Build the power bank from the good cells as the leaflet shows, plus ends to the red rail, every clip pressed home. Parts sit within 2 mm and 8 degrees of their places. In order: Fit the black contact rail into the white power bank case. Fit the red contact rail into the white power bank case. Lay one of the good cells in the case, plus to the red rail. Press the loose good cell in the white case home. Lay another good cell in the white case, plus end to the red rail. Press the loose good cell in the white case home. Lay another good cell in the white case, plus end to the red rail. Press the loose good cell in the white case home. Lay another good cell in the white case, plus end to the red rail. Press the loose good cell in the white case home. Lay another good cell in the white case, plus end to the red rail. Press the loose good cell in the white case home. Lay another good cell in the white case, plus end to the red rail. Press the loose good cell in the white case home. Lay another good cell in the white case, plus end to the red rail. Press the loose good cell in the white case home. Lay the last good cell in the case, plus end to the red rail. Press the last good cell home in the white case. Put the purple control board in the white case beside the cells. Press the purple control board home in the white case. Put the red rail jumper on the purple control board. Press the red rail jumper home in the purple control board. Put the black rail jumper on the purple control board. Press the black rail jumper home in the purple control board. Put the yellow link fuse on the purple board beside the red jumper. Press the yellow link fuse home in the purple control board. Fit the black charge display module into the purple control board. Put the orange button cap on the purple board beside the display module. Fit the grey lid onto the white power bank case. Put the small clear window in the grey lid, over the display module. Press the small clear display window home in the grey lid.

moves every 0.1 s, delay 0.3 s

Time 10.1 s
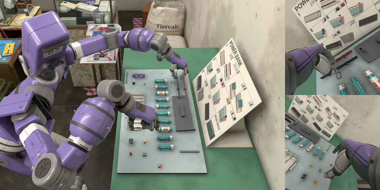C543 R502688409500600499600500500051t515502624i515592626m506544575r490541566e437671353 L544714515501600500400501500017t515469625i524438626m506437626r490460566e460685558

hold
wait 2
L500505499
L499509498
L499509498
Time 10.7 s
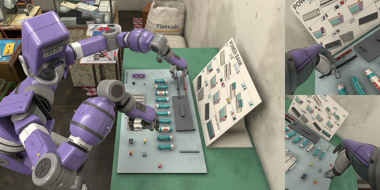C543 R502688409500600499600500500051t515502624i515592626m506544575r490541566e437671353 L544716515501600500400501500017t515469625i524438626m506437626r490460566e459686558

L500507500t500497500i500504500m500503500
L500504500t500495500i500506500m500505500
L500502500t500495500i500506500m500505500
L500501500t500495500i500507500m500506500
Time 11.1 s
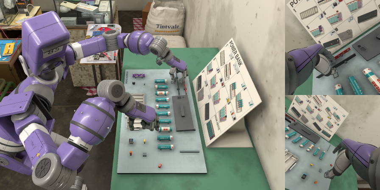C543 R502688409500600499600500500051t515502624i515592626m506544575r490541566e437671353 L544719515501600500400501500017t515469625i524438626m506437626r490460566e459687558

Lt500495500i500507500m500505500
Lt500495500m500506500
Lt500495500i499503499m500505500
Lt500496498i499505498m500501498
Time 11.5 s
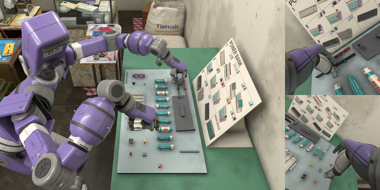C543 R502688409500600499600500500051t515502624i515592626m506544575r490541566e437671353 L544720515501600500400501500004t515463625i524445626m506444626r490460566e459688558

Lt501492496i498507497m500503497r500500498
Lt501487495i498507498m500504497r500500497
R500500500 Lr500500497
Lm500502499r500500497
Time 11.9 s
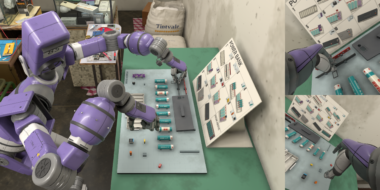C543 R502688409500600499600500500051t515502624i515592626m506544575r490541566e437671353 L544720515501600500400501500000t515462625i524449626m506447625r490460566e459688558

Li498508497m500503499r500500497
Lt501489496r500500497
L500498500
L500494500r500499497
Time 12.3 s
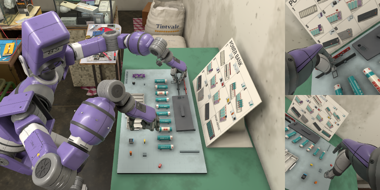C543 R502688409500600499600500500051t515502624i515592626m506544575r490541566e437671353 L544720515501600500400501500000t515461624i524448626m506447625r490460562e459688558

L499488499500501500500
L497482498
L487479491r500499498
L475480482
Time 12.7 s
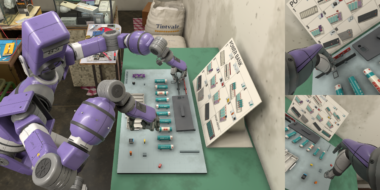C543 R502688409500600499600500500051t515502624i515592626m506544575r490541566e437671353 L544719515501600500400501500000t515461624i524448626m507447625r490459558e459687558

L465487475500500499500e496493506
L459495471500500498500e495496507
L455500469e497498504
L455501469500499499500
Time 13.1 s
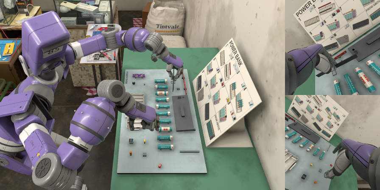C543 R502688409500600499600500500051t515502624i515592626m506544575r490541566e437671353 L538711511501600500400501501000t515461624i524449626m507447625r490458556e459684559

L455501468500499499500
L455501468500500499500t502489496i498507497m499505497r500499500
L454501467
L454500467500500499500e512494481
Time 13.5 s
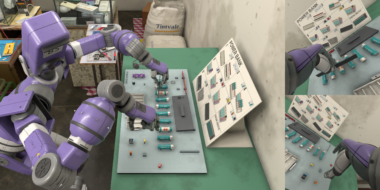C543 R502688409500600499600500500051t515502624i515592626m506544575r490541566e437671353 L517710495505600500400505500000t515461624i524449626m507447625r490458556e457683561

L456500468e513490478
L458501469500500499500e512480477
L463503473e509472479
L472506480500500500500e505474481
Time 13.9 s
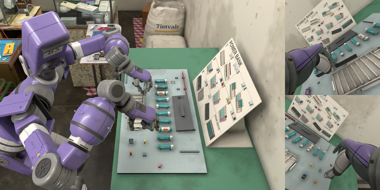C543 R502688409499600499600501500051t515502624i515592626m506544575r490541566e437671353 L498710481508600500400508500000t515461624i524449626m506447625r490457556e461682556

L483509488e503484488
L493510496e501495496
L499506499e500498501
L500503500
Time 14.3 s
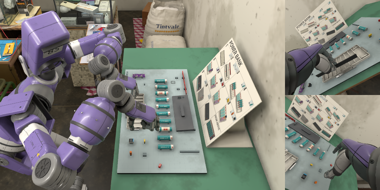C543 R502688409500600499600500500051t515502624i515592626m506544575r490541566e437671353 L485711472509600500400509500000t515461624i524449626m506447625r490457556e465672546

hold
hold
hold
hold
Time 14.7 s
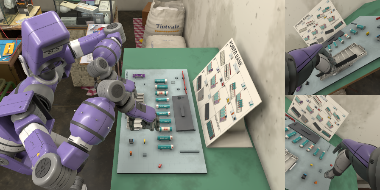C543 R502688409500600499600500500051t515502624i515592626m506544575r490541566e437671353 L483714470509600500400509500000t515461624i524449626m506447625r490457556e465671545

L501501499501495495500e502491491
L501502498502492491500e503482484
L500504498501494493500
L500505499e500493494
L500506500i499506498m500504498e499493498
L499506500e499494499
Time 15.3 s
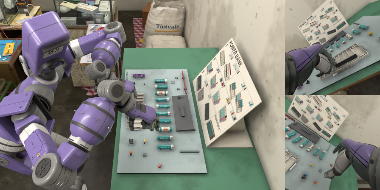C543 R502688409499600499600501500051t515502624i515592626m506544575r490541566e437671353 L484715470515599502401515494000t515461624i524449626m506447625r490457556e466667542

L498503500e499496499
L497501500
L497501500
L498501500
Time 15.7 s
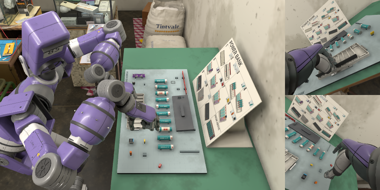C543 R502688409500600499600500500051t515502624i515592626m506544575r490541566e437671353 L484717470517598502402518492000t515460624i525449626m506447625r490457556e466665540

L499501500
L499502500
L500503500
L501503500t502492497i498505498m500504498
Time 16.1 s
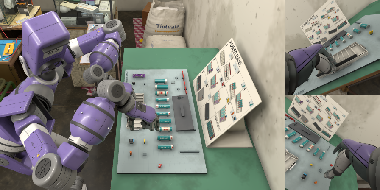C543 R502688409500600499600500500051t515502624i515592626m506544575r490541566e437671353 L483718470518598502402518492000t515460624i525449626m506447625r490457556e466664540

L501503500t501497499i499502499m500501499
Lt500501500i500499500m500499500
Lt500501500i500498500m500498500
Lt500502500i500498500m500498500
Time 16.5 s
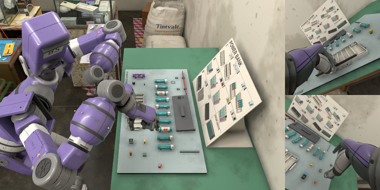C543 R502688409500600499600500500051t515502624i515592626m506544575r490541566e437671353 L483719470517598502402518492000t515460624i525448626m506447625r490457556e466665540

Lt500502500i500498500m500498500
Lt500505500i500494500m500495500r500501502
Lt500506500i500493500r500501505
Lt500504500r500501505
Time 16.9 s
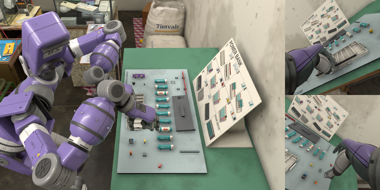C543 R502688409500600499600500500051t515502624i515592626m506544575r490541566e437671353 L483719470517598502402517492002t515462624i525447626m507445625r490457556e466665540

Lt500500501i499498499r500501506
Lt500499500r500501505
L500499500i499500500r500501504
L501493501
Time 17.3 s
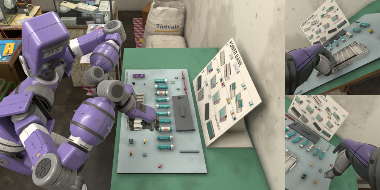C543 R502688409500600499600500500051t515502624i515592626m506544575r490541566e437671353 L483719470517598502402518492013t515468624i525440626m507440625r490458560e466665540

L503485502t500502500i500498500m500497500
L513482508500500501500i500498500
L526482516500501502500
L537489523500501502500e486500530
